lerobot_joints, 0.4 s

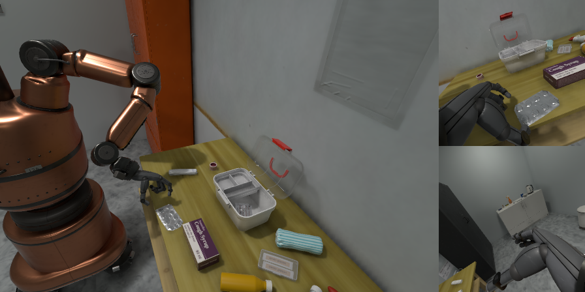R joints -21 34 -1 137 16 -61 62, 504 1 360, 62 73 -29, 74 -66 -11, 81, tips 13 -10 103, 18 89 104, 3 90 105, -11 90 102. L joints -109 -79 -131 113 25 -88 -8, 439 409 46, 51 9 -86, 17 -99 0, 41, tips 13 -3 98, 13 -76 99, 5 -37 62, -8 -34 55. Torso joints 148. Camera 985 345 589, -75 38 -54, 43 90 3
{"right_j1.pos": -20.6, "right_j2.pos": 33.8, "right_j3.pos": -1.1, "right_j4.pos": 136.7, "right_j5.pos": 16.1, "right_j6.pos": -60.9, "right_j7.pos": 61.6, "right_grip.pos": 100, "right_thumb_x.pos": 12.5, "right_thumb_y.pos": -10.3, "right_thumb_z.pos": 103.3, "right_index_x.pos": 17.8, "right_index_y.pos": 89.0, "right_index_z.pos": 104.3, "right_middle_x.pos": 3.3, "right_middle_y.pos": 89.6, "right_middle_z.pos": 105.3, "right_ring_x.pos": -10.6, "right_ring_y.pos": 89.9, "right_ring_z.pos": 102.2, "left_j1.pos": -109.3, "left_j2.pos": -79.3, "left_j3.pos": -131.2, "left_j4.pos": 112.7, "left_j5.pos": 25.5, "left_j6.pos": -88.1, "left_j7.pos": -8.0, "left_grip.pos": 51, "left_thumb_x.pos": 12.7, "left_thumb_y.pos": -2.5, "left_thumb_z.pos": 98.0, "left_index_x.pos": 12.6, "left_index_y.pos": -76.4, "left_index_z.pos": 98.7, "left_middle_x.pos": 5.4, "left_middle_y.pos": -36.7, "left_middle_z.pos": 62.0, "left_ring_x.pos": -8.3, "left_ring_y.pos": -34.0, "left_ring_z.pos": 55.5, "t1.pos": 148.4}

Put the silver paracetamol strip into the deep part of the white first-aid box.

{"right_j1.pos": -20.6, "right_j2.pos": 33.8, "right_j3.pos": -1.1, "right_j4.pos": 136.7, "right_j5.pos": 16.1, "right_j6.pos": -60.9, "right_j7.pos": 61.6, "right_grip.pos": 100, "right_thumb_x.pos": 12.5, "right_thumb_y.pos": -10.3, "right_thumb_z.pos": 103.3, "right_index_x.pos": 17.8, "right_index_y.pos": 89.0, "right_index_z.pos": 104.3, "right_middle_x.pos": 3.3, "right_middle_y.pos": 89.6, "right_middle_z.pos": 105.3, "right_ring_x.pos": -10.6, "right_ring_y.pos": 89.9, "right_ring_z.pos": 102.2, "left_j1.pos": -110.5, "left_j2.pos": -81.4, "left_j3.pos": -131.8, "left_j4.pos": 107.3, "left_j5.pos": 24.9, "left_j6.pos": -85.4, "left_j7.pos": -8.9, "left_grip.pos": 51, "left_thumb_x.pos": 13.0, "left_thumb_y.pos": -3.0, "left_thumb_z.pos": 97.6, "left_index_x.pos": 12.7, "left_index_y.pos": -76.4, "left_index_z.pos": 98.7, "left_middle_x.pos": 5.4, "left_middle_y.pos": -36.8, "left_middle_z.pos": 61.3, "left_ring_x.pos": -8.3, "left_ring_y.pos": -34.0, "left_ring_z.pos": 55.6, "t1.pos": 148.4}
